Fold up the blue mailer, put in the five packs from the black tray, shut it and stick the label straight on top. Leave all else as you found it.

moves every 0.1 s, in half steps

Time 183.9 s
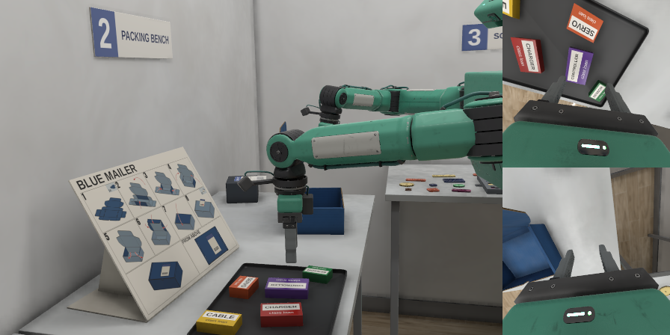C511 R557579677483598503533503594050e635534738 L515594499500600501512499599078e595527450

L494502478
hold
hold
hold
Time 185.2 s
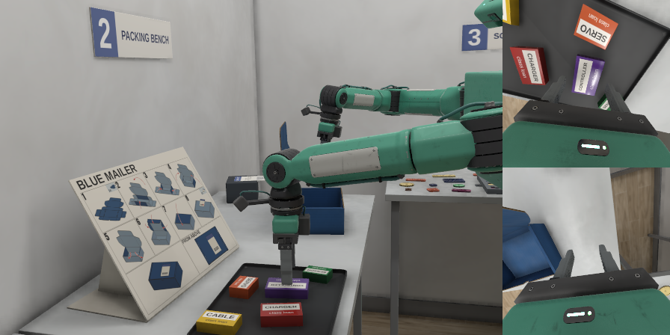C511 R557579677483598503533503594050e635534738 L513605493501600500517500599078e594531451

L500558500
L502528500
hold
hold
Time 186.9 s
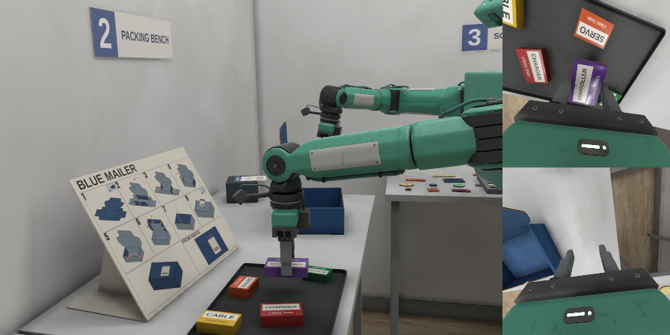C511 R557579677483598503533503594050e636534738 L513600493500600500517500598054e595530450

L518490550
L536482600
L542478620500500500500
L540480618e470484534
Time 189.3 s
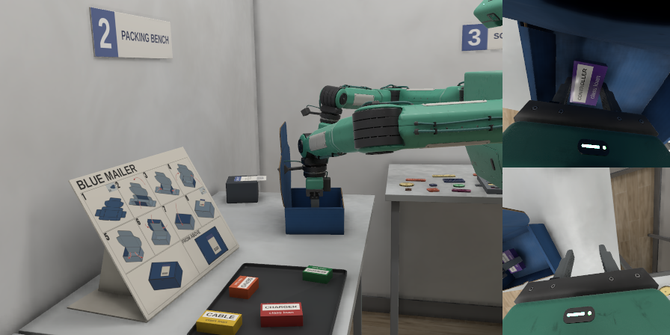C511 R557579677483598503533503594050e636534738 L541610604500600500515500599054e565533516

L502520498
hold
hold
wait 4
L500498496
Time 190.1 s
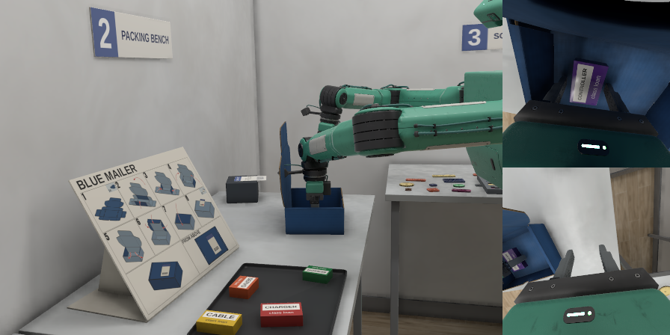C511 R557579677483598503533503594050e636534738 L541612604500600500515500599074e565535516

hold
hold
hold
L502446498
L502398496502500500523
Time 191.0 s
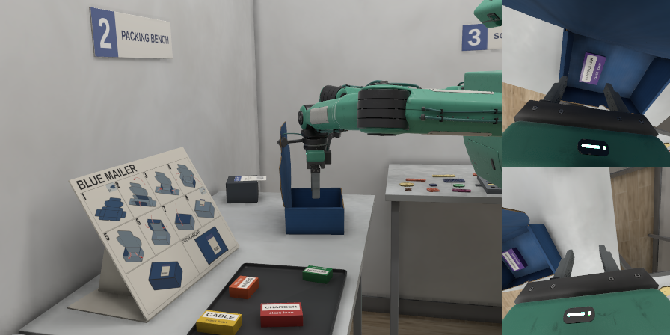C511 R557579678483598503533503594050e636534738 L541589600500600500509500600074e566522508

L496494380500448500500e522488402
L493498370500444500500e532490390
L487502366500446498500e536500396
L479506370500452498500e540504404
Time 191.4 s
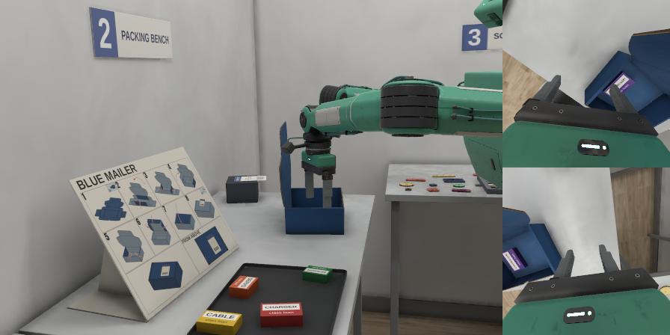C511 R557579677483598503533503594050e636534738 L539588571500600500467499594097e573520484

L469508370500456500500
L463508368500458500500
L463506370500460500500
L463506372498460500500
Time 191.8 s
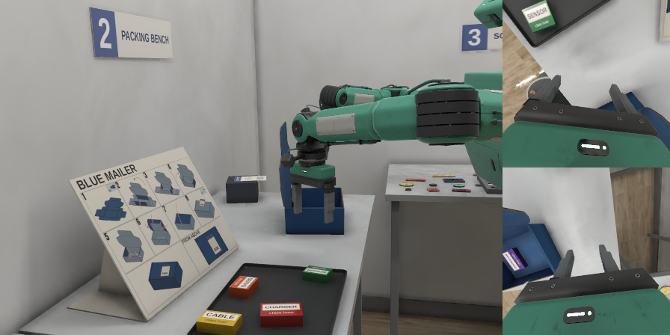C511 R557579677483598503533503594050e636534738 L531590543500600501438499579097e583522465

L463506372498460500500e542506444
L463508372500460500500e540502452
L463508372500460500500
L465506372500460500500
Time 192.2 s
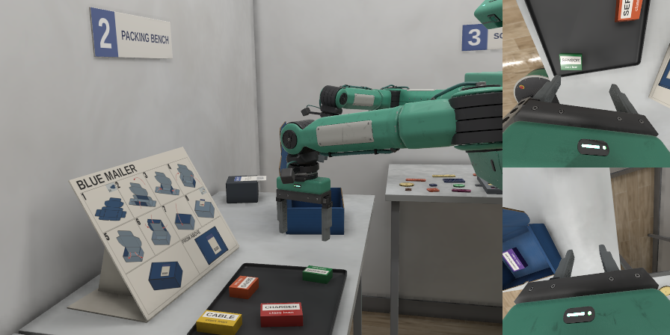C511 R557579677483598503533503594050e636534738 L524591519500600501420500559097e592524453

L465506372498460500500
L463506370498460500500
L463506372500462500500e516508484
L465508374500462500500e510506490
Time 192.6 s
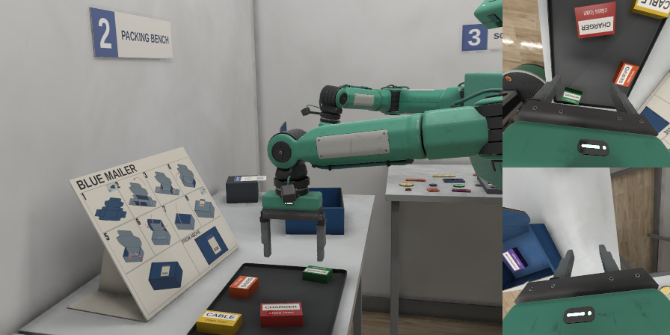C511 R557579677483598503533503594050e636534738 L514593487500600501404500529097e598526447

L465508374498460502500e504506496
L468506382498462502500e496510502
L480502428498478502500e492504506
L494498476e490504506
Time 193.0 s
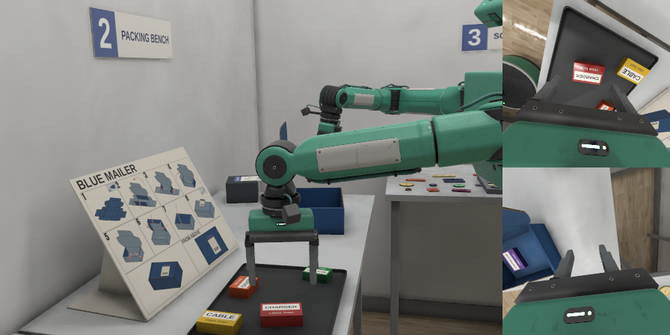C511 R557579677483598503533503594050e636534738 L508595464500600501400500504097e599527446

L500496500e496502504
L502496502500500500500
L502498502
hold
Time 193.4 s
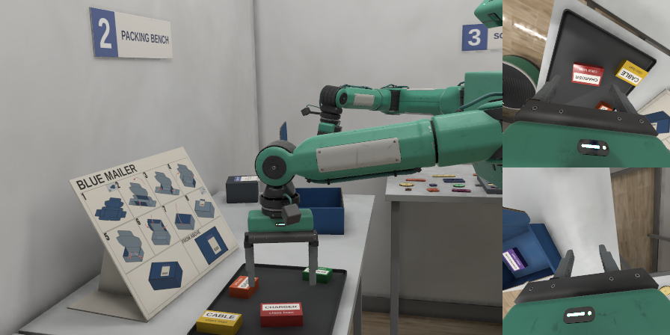C511 R557579677483598503533503594050e636534738 L508595464500600500400500504097e599527446

hold
hold
L502498504
hold
hold
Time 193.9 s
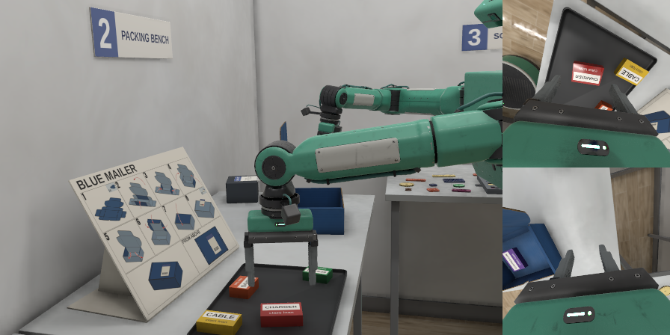C511 R557579677483598503533503594050e636534738 L508595464500600500400500504097e599527446

hold
L502538504
L502576508
L502578504500498500500
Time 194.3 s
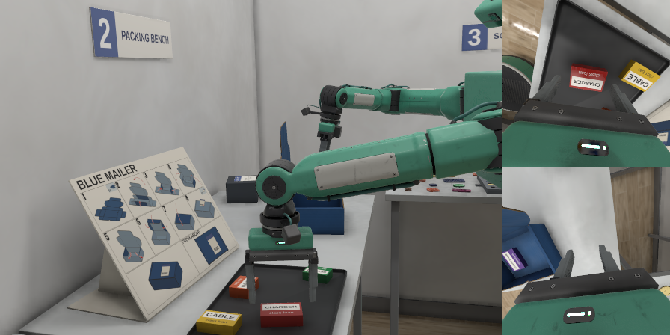C511 R557579677483598503533503594050e636534738 L508606465500600500400500504097e598531447

L500554502
L502528502
hold
hold
L502496500500500500460
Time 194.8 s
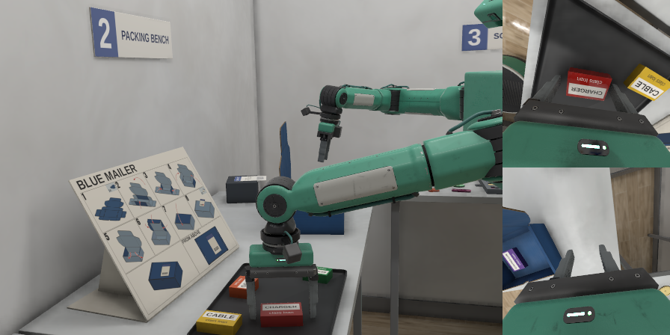C511 R557579677483598503533503594050e636534738 L508611465500600500400500503097e597534448

L502498500500500500460
L502498500500500500460
L502498500500500500460
L502498500500500500490
L502498500500500500490
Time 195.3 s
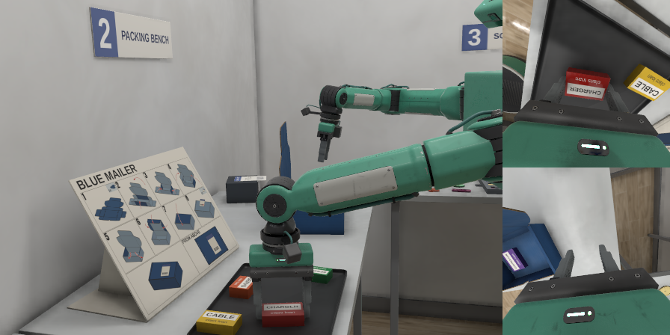C511 R557579677483598503533503594050e636534738 L508611465500600500400500503074e597534448

L502490500500500500490
L502454500
L502422502
L504438502
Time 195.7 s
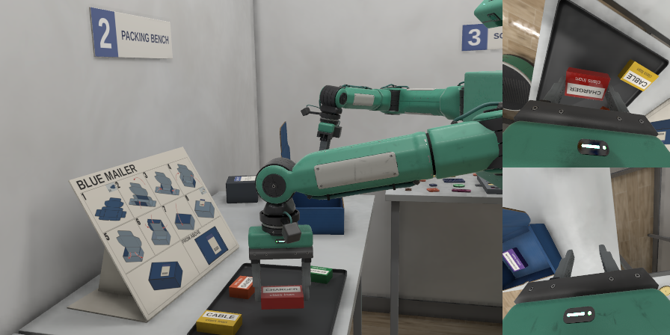C511 R557579677483598503533503594050e636534738 L508601465500600500400500503074e598531447

L502476500
L500496500
hold
L506496510
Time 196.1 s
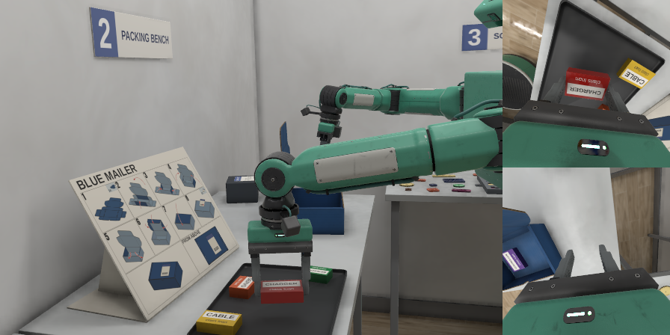C511 R557579677483598503533503594050e636534738 L507600465500600500400500503074e598530447

L518490554500502502500e498486502
L532484602
L539482626500504500500
L541484630500504498500
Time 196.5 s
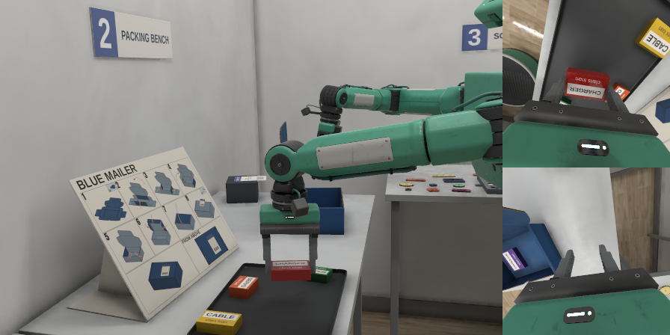C511 R557579677483598503533503594050e636534738 L513598483499600500400499505074e598527447

L539484630500504498500
L539482630
L541482630502504500500e464488536
L541484630e460482544
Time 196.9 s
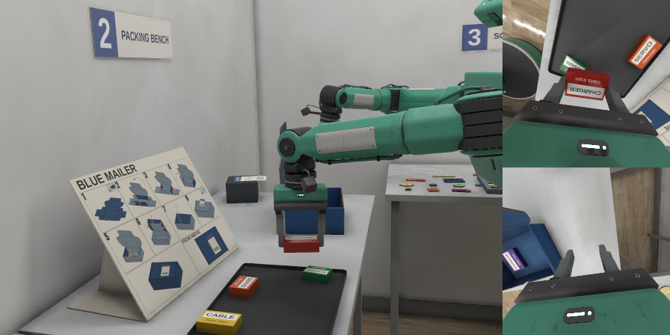C511 R557579677483598503533503594050e636533738 L522594515500600500400500508074e593525453

L541484628500504500500
L541484628
L539482630502504500500
L541484628
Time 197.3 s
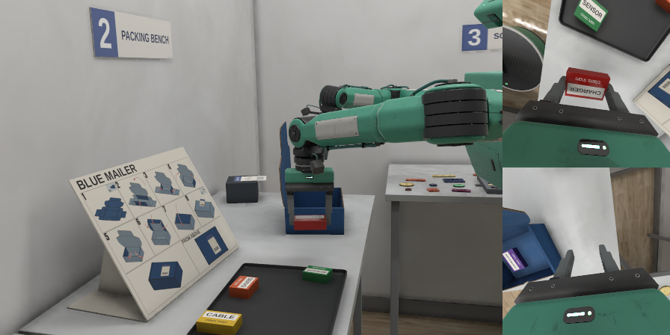C511 R557579677483598503533503594050e636534738 L531591543500600500401500511074e583522464

L541484628502504500500e452488578
L539484628e452484588
L537484626500502500500
L532488622500502500500
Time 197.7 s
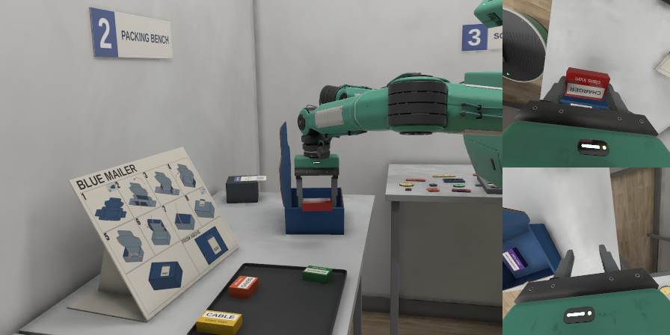C511 R557579677483598503533503594050e636534738 L539588571500600500401500513074e574519482

L526492620
L520494620502502500500
L516496618
L514496616502502500500
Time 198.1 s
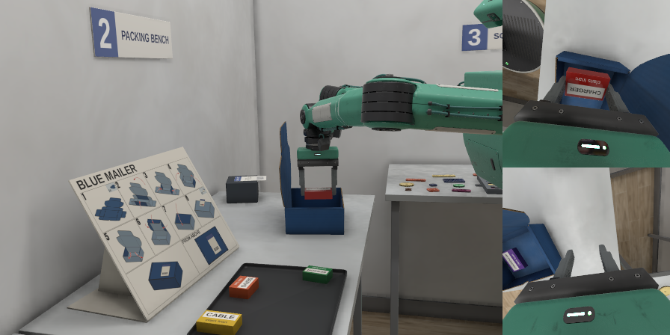C511 R557579678483598503533503594050e636534738 L543587597500600500401500514074e567519505

L514496616e488500612
L516496618
L514498610500502502500
L514506598
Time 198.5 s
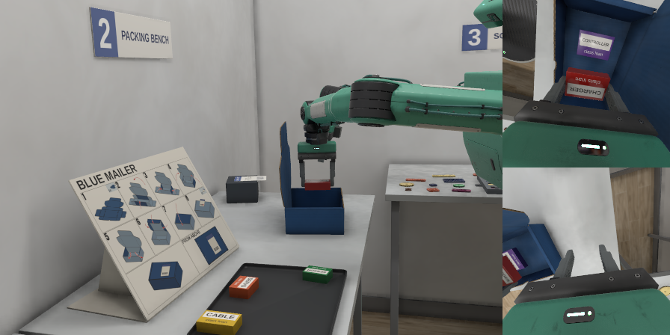C511 R557579678483598503533503594050e636534738 L546587622500600499401501515074e565520529

L510530566
L504558534
L500582510
L502592500
